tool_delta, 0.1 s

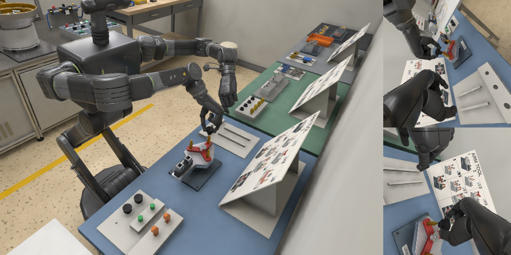R 117 601 738, -5 93 -35, 99 0 -14, 13, tips 15 26 124, 15 64 126, 7 45 63, -10 43 56, -22 42 51. L 211 609 904, 39 91 -15, 36 0 93, 29, tips 15 -16 125, 15 -77 125, 7 -43 74, -10 -40 66, -22 -39 59. Base. Camera 1613, 5 63 78, 100 -7 0

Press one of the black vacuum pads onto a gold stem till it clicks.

R504503505499500500487t501511497i502489497m500499501r500500500l500500500 L500499500500500500501t500500500i500500499m500499500r500501500l500500500 B500500500
